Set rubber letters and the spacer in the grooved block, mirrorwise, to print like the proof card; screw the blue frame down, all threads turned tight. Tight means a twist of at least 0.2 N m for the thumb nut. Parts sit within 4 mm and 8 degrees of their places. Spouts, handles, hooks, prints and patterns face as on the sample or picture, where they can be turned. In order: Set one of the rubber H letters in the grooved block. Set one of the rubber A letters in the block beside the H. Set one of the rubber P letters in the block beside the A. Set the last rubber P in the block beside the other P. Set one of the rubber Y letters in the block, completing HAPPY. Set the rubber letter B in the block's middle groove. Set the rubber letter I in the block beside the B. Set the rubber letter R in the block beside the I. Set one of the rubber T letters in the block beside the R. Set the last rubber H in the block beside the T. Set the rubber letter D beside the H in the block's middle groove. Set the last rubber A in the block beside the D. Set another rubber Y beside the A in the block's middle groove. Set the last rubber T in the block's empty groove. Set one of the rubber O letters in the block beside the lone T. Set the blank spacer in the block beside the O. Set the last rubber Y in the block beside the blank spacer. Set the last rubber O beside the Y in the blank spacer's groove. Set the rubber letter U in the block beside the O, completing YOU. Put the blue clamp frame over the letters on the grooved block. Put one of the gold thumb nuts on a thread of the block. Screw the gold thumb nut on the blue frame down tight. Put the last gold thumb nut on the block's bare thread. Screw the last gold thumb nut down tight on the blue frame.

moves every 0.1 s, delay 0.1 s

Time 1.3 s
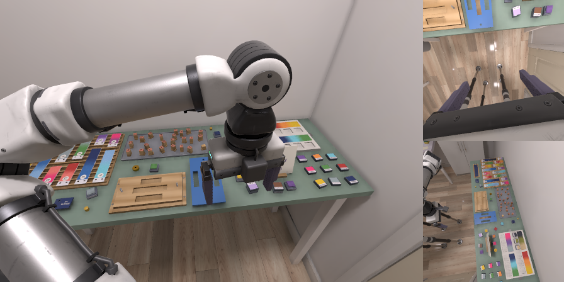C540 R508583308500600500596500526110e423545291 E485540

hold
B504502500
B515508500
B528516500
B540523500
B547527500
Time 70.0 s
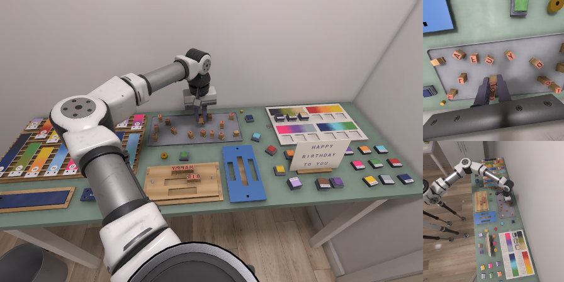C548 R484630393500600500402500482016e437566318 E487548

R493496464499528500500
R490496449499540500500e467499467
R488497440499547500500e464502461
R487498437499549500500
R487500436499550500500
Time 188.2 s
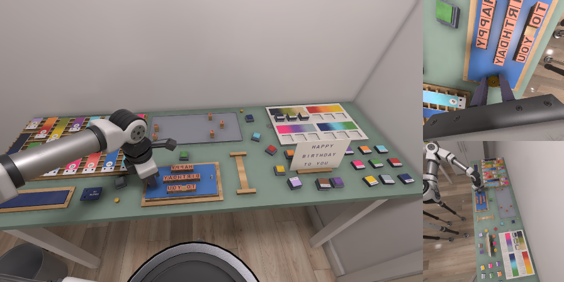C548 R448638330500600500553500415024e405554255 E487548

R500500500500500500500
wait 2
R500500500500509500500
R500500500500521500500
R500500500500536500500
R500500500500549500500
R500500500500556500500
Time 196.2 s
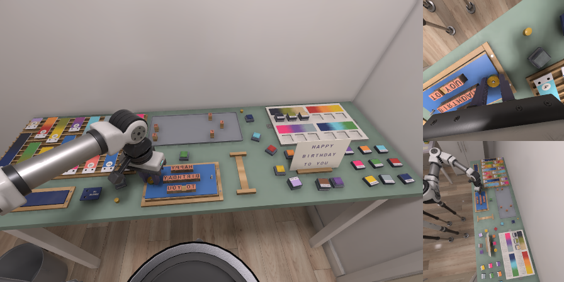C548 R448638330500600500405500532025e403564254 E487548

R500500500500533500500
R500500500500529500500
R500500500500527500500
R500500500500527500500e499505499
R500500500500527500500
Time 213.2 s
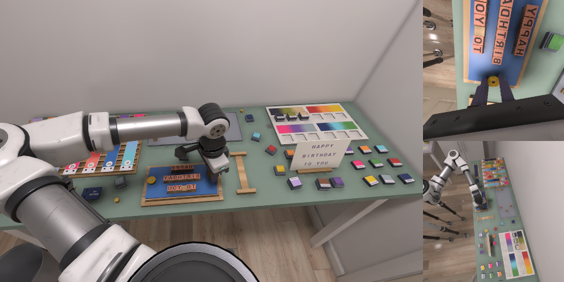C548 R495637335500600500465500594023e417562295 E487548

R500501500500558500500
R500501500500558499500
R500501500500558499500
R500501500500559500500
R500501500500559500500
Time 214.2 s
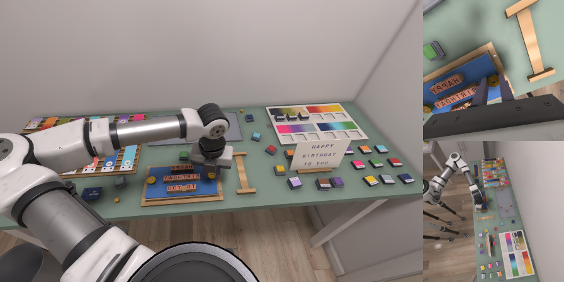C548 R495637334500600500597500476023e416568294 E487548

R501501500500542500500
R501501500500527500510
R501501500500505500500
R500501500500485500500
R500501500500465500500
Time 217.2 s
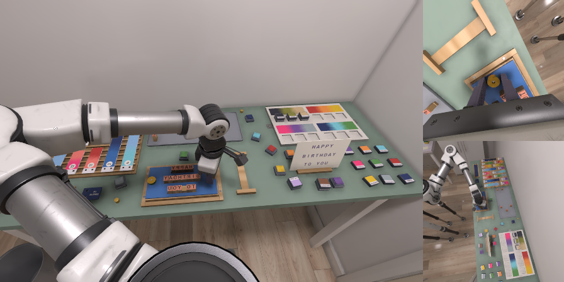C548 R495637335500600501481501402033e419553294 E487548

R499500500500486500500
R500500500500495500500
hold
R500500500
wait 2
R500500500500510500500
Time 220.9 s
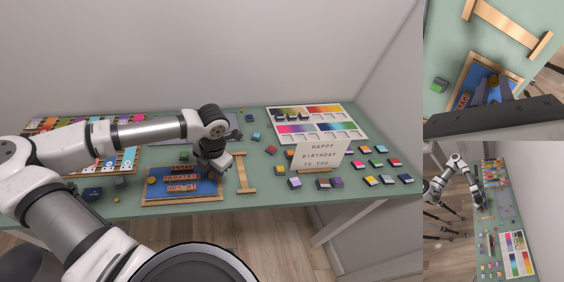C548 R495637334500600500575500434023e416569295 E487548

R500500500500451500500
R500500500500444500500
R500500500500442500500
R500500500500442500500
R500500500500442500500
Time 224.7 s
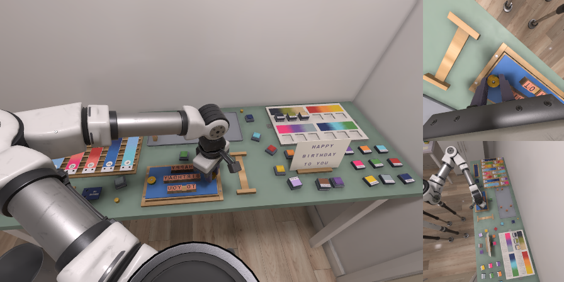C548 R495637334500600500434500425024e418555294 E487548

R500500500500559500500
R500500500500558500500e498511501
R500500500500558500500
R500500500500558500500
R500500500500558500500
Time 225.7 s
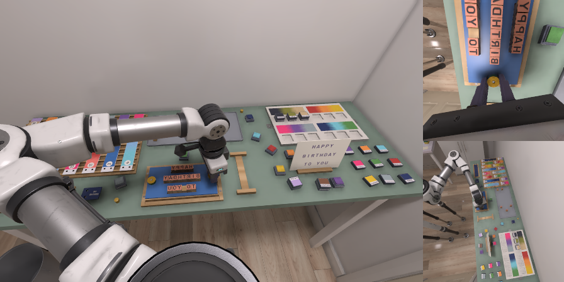C548 R495637334500600500475500597024e417563295 E487548

R500500500500558499500
R500500500501558500500
R500500500501558500500
R500500500500558500500
R500500500500558500500
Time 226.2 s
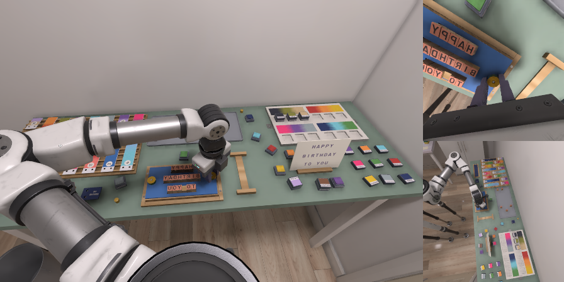C548 R495637334500600500575500567024e416566294 E487548

R500500500500558500500e500508501
R500500500500558500500
R500500500500557500500
R500500500500554500500
R500500500500542500500
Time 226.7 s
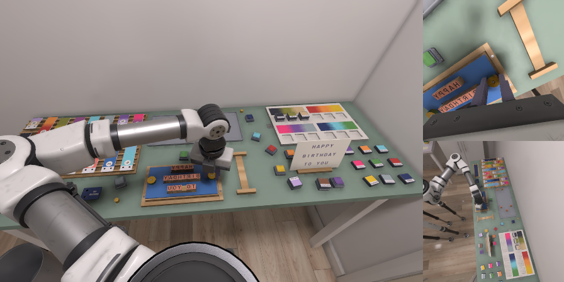C548 R495637334500600500594500466024e416569295 E487548

R500500500500527500510
R500500500500505500509
R500500500500485500500
R500500500500465500500
R500500500500451500500
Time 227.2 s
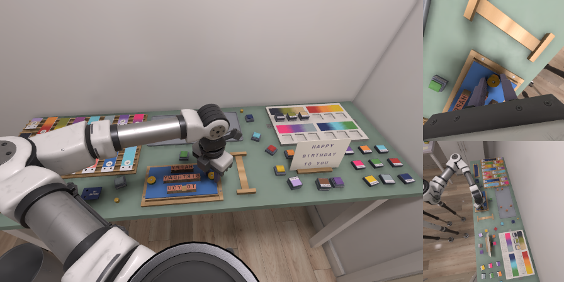C548 R495637334500600500579500438035e416569295 E487548

R500500500500444500500
R500500500500442500500e500499500
R500500500500442500500
R500500500500442500500
R500500500500442500500
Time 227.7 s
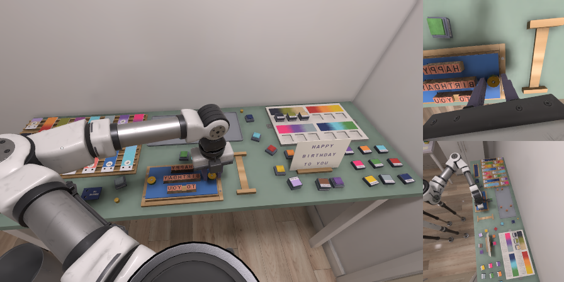C548 R495638334500600500594500533033e416568295 E487548

R500500500500442500500
R500500500500442500500
R500500500500442500500
R500500500500442500500
R500500500500442500500e499498499
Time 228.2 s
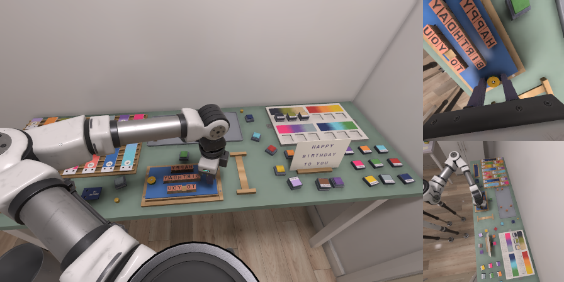C548 R495638335499600500514500599033e416564295 E487548

R500500500500442499500
R500500500500442499500
R500500500500442500500
R500500500500442501500
R500500500500442500500
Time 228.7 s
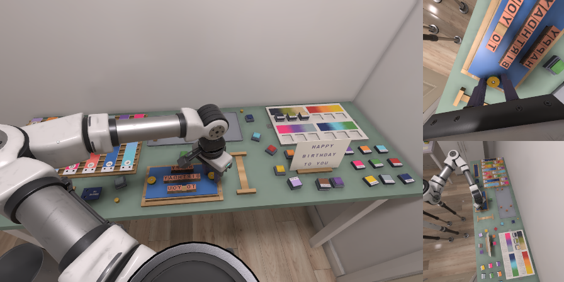C548 R495638335500600500419500559033e417562294 E487548

R500500500500442500500
R500500500500442500500
R501500500500442500500
R500500499500442500500
R500500500500442500500
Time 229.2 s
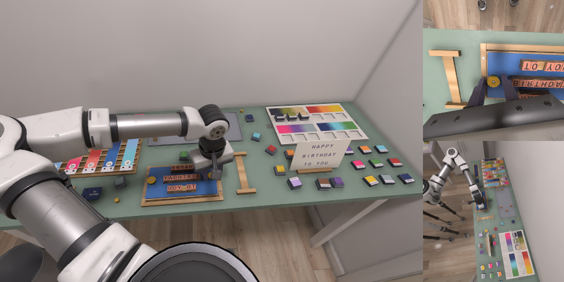C548 R495638335500600501410500456033e418557294 E487548

R500499500500443500500e501495499
R500500500500446500479
R499500500500458500500
R500500500500472500500
R500500500500486500500
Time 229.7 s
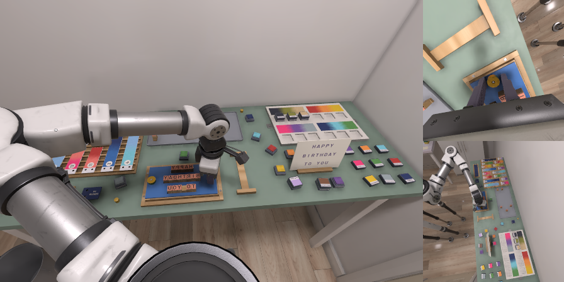C548 R495637334500600501486501401033e419553294 E487548

hold
hold
hold
hold
R500500500500509499500
R500500500500520499500
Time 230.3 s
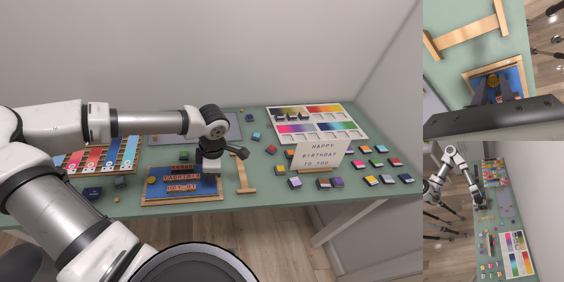C548 R495637334500600501497501400025e419553294 E487548

R500500500500536500500
R500500500500549500500
R500500500500556500500
R500500500500558500500
R500500500500558500500
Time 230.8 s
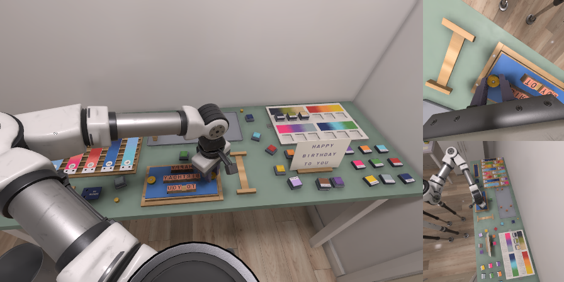C548 R495637334500600500426500433025e418556294 E487548

R500500500500558500500
R500500500501558500500
R500500500501558500500
R500500500500558500500
R500500500500558500500
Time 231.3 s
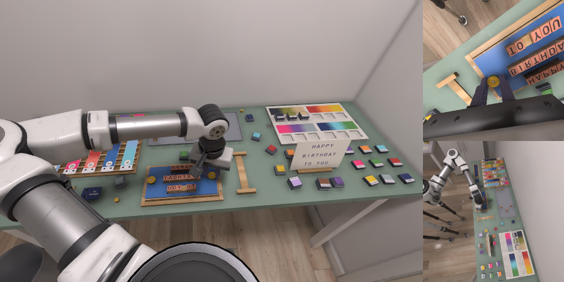C548 R495637334500600500406500534025e417560294 E487548

R500500500500558500500
R500500500500558500500
R500500500500558500500
R500500500500558500500
R500500500500558500500
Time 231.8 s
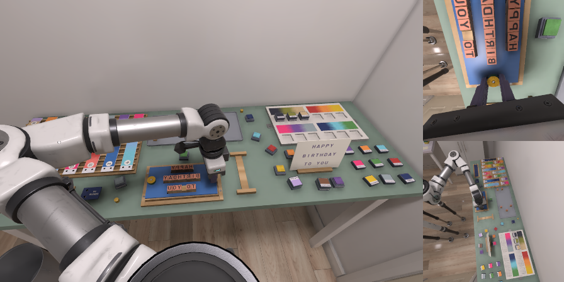C548 R495637334500600500486500599025e417563294 E487548

R500500500501558500500
R500500500501558500500e497509499
R500500500500558500500
R500500500500558500500
R500500501500559500500
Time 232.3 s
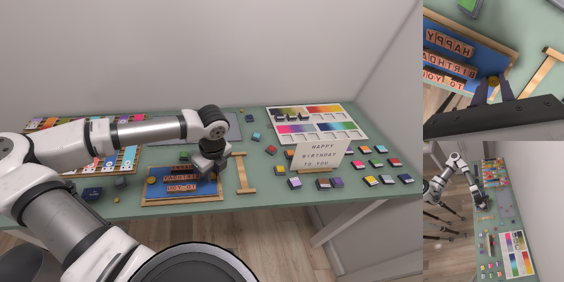C548 R495638334500600500581500559025e416567294 E487548

R500500501500559500500
R500500500500558500500
R500500500500557500500
R501500500500554500500
R501500500500542500500
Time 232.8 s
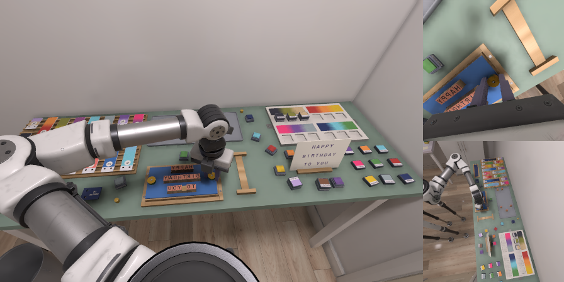C548 R495638334500600500590500456025e416569295 E487548

R501500500500527500510
R500500500500505500508
R500500500500485500500
R500500500500465500500e499500499
R500500500500451500500
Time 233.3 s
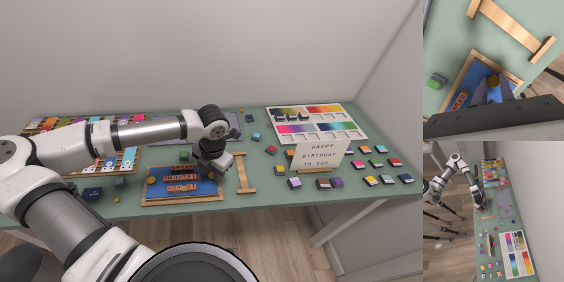C548 R495638334500600500582500443031e416569295 E487548

R500500500500444500500
R500500500500442500500
R500500500500442500500
R500500500500442500500e500499500
R500500500500442500500
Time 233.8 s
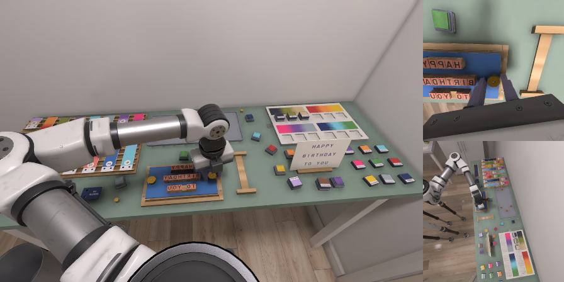C548 R495637335500600500590500543033e416567295 E487548

R500500500500442500500
R500500500500442500500
R500500500500442500500
R500500500500442500500
R500500500500442500500
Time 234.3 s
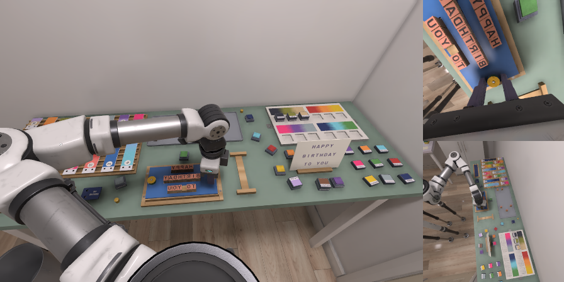C548 R495638335499600500504500600033e416565295 E487548

R500500500500442499500
R500500500500442499500e501497499
R500500499500442500500
R500500500500442500500
R500500500500442500500
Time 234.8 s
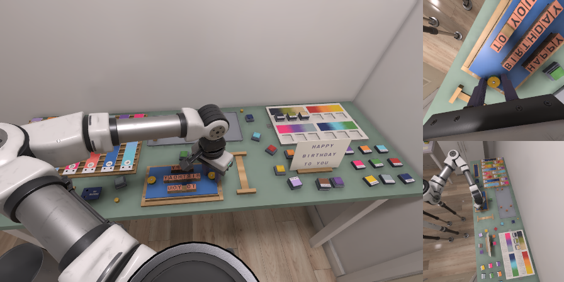C548 R495638334500600500413500550033e417562294 E487548

R500500500500442500500
R500500500499442500500e501495500
R500500500499442500500
R500500500500442500500
R500500500500442500500
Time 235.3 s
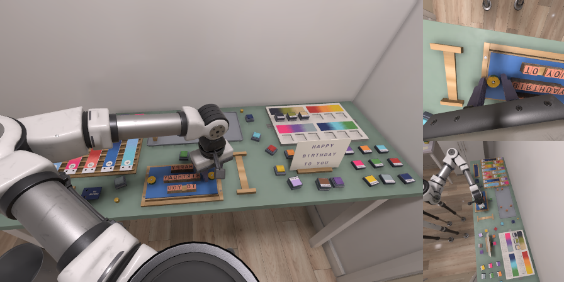C548 R495637334500600500415500447033e418558294 E487548

R500500500500443500500e502494500
R500500500500446500480
R500500500500458500500
R500500500500472500500
R500500500500486500500
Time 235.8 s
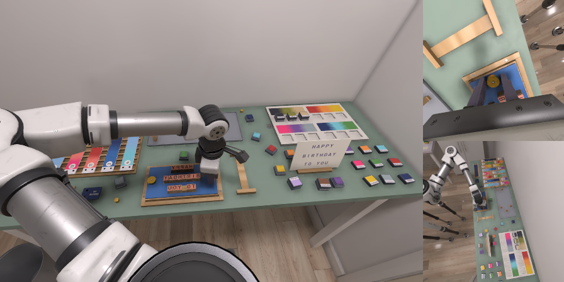C548 R495638334500600501491501400027e419554294 E487548

R500500500499495500500
hold
R500500500500500500500
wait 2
R500500500500513500500
R500500500500528500500
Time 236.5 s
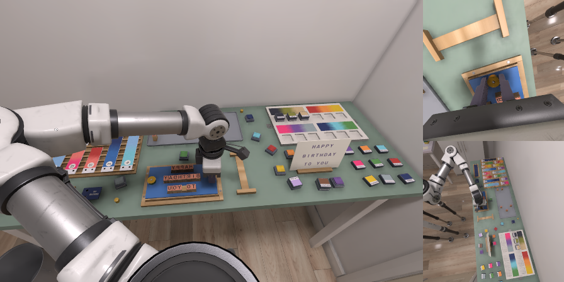C548 R495638334500600500499500400025e419553294 E487548

R500500500500540500500
R500500500500548500500
R500500500500553500500
R500500500501554500500
R500500500501553500500
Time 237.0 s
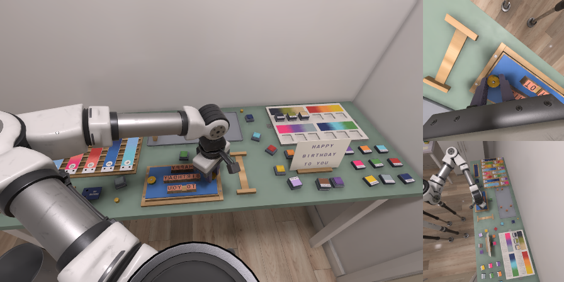C548 R495638334500600500431500428025e418556294 E487548

R500500500500553500500e497510500
R500500500500554500500
R500500500500554500500
R500500500500553500500
R500500500500553500500
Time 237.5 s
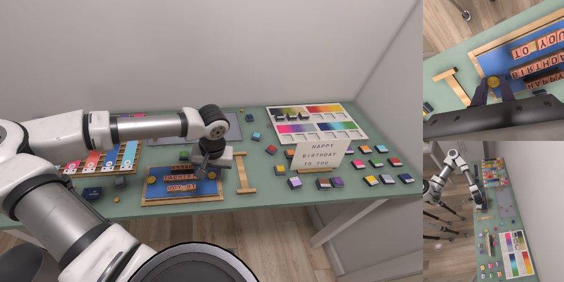C548 R495638334500600500402500519025e417561294 E487548

R500500500500554500500
R500500500500552500500
R500500500500543500500
R500500500500533500500
R500500500500528500500
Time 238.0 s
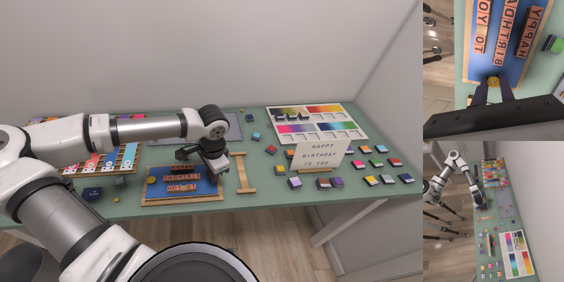C548 R495638334500600500457500590025e417563294 E487548

R500500500500527500500
R500500500500528500500
R500500500500528500500
R500500500500527500500
R500500500500527500500
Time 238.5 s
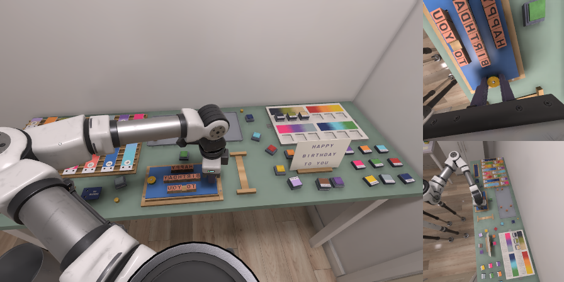C548 R495638334500600500508500600025e416564294 E487548

R500500500500527500500
R500500500500527500500
R500500500500527500500
R500500500500528500500e499505500
R500500500500528500500
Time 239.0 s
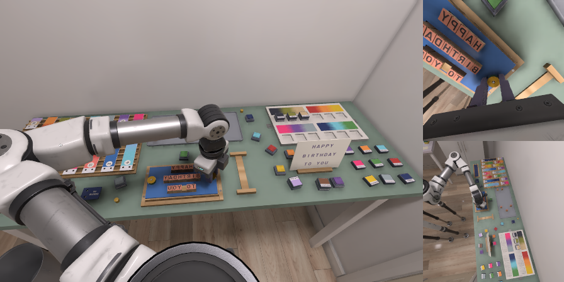C548 R495638334500600500556500583025e416565295 E487548

R500500500500527500500
R500500500500527500500
R500500500500527500500
R500500500500528500500
R500500500500527500500
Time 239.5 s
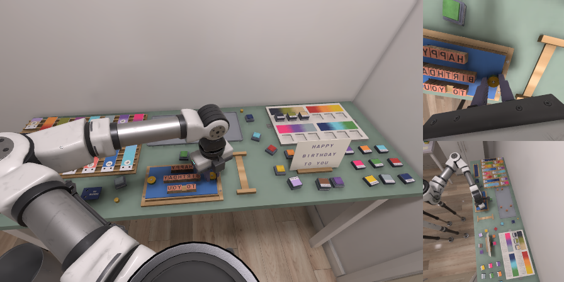C548 R495638334500600500589500545023e416567295 E487548

R500500500500520500500
R500500500500500500500
hold
hold
hold
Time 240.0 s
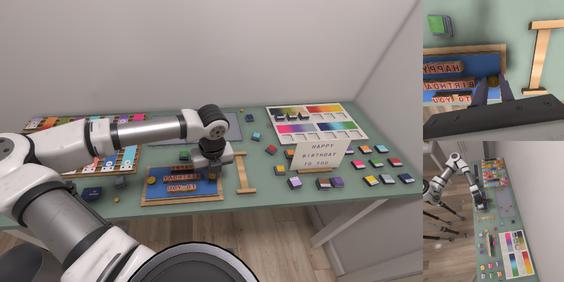C548 R495638334500600500597500526024e416567295 E487548

hold
R500500500500499500517
hold
hold
hold
hold
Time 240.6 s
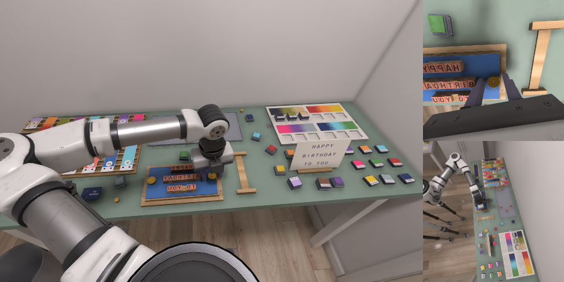C548 R495638334500600500596500527040e416567295 E487548

R500496500
R500491500
R500485500
R500480500
R500474500
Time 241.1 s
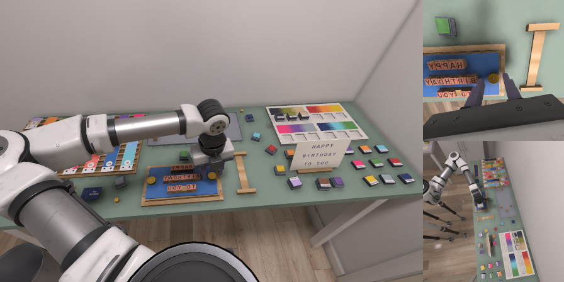C548 R495633334500600500596500527040e416566294 E487548

R500468500
R507464501
R519462502
R524465503
R521471502
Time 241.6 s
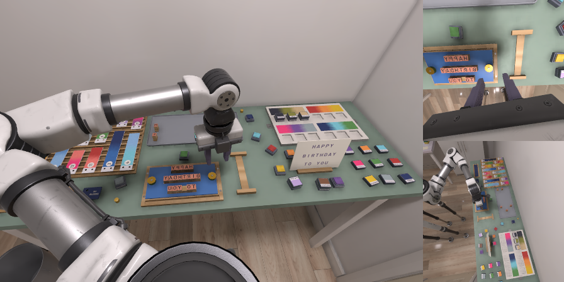C548 R500614335500600500596500527040e419557295 E487548

R515479501
R510487501
R505494501
hold
R500500500
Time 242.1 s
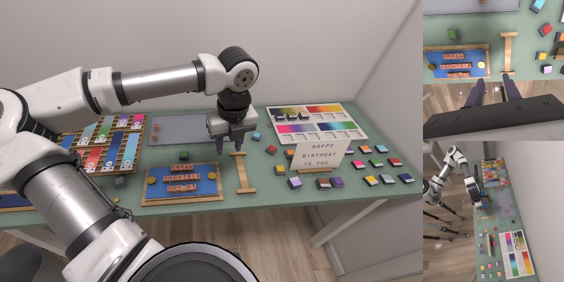C548 R506606336500600500596500527040e424551300 E487548

hold
R500500500
hold
hold
hold
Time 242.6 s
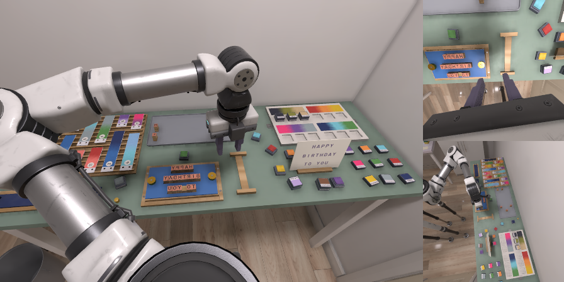C548 R506606336500600500596500527040e424551300 E487548

hold
hold
hold
hold
hold
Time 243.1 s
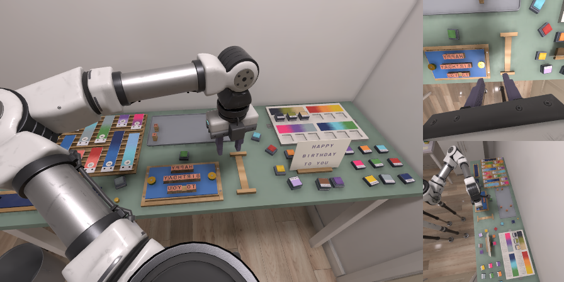C548 R506606336500600500596500527040e424551300 E487548

done
